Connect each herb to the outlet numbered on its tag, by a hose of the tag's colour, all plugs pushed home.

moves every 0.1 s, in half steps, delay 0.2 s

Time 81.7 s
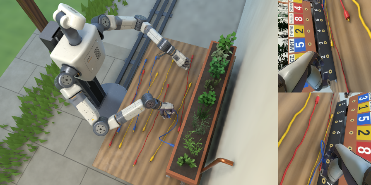C565 R513843359528577443578517561003t517533607i518557609m506545563r490542556l478542551e409816340 L549835454571567521471500596016t517475607i517431608m506457574r490460566l479461560e467816536

R509510487502466486500
R509516492502466483500
R510518495502466483500
R510520495503468484500
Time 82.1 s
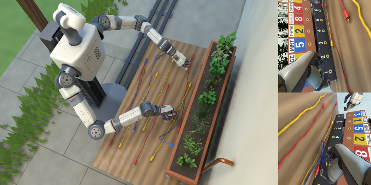C565 R516845357551573455559509580003t517533607i518557609m506545563r490542556l478542551e402815334 L549835454571567521471500596016t517475607i517431608m506457574r490460566l479461560e467816536

R514518494505472486500
R519518490504476487500
R525512490502484491500
R524508492
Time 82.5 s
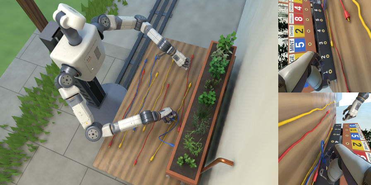C565 R519849356566568468542501591003t517533607i518557609m506545563r490542556l478542551e400814331 L549835454571567521471500596016t517475607i517431608m506457574r490460566l479461560e467816536

hold
R504500498
R500500500
hold
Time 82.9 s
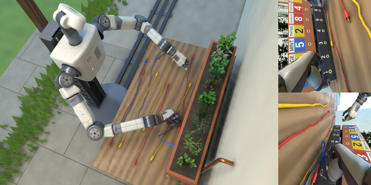C565 R523850355568567471539500592003t517533607i518557609m506545563r490542556l478542551e402813332 L549835454571567521471500596016t517475607i517431608m506457574r490460566l479461560e467816536

R503500500
R512500495
R524500492
R526500491
R522500490500498500500
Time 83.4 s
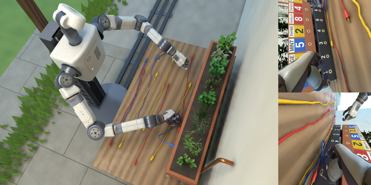C565 R525849354568567471539500592003t517533607i518557609m506545563r490542556l478542551e404813334 L549835454571567521471500596016t517475607i517431608m506457574r490460566l479461560e467816536

R514500494
R507500495
R504500498
R504500498
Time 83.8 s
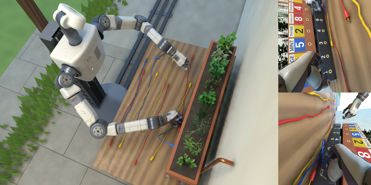C565 R528850353569567472538500592003t517533607i518557609m506545563r490542556l478542551e407812335 L549835454571567521471500596016t517475607i517431608m506457574r490460566l479461560e467816536

R503500497
hold
hold
hold
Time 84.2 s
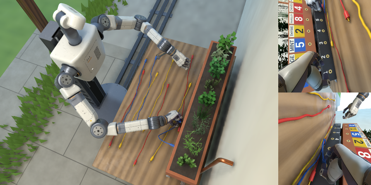C565 R529850353569567472538500592003t517533607i519557609m506545563r490542556l478542551e408812336 L549835454571567521471500596016t517475607i517431608m506457574r490460566l479461560e467816536

R504500496
R505500494
hold
hold
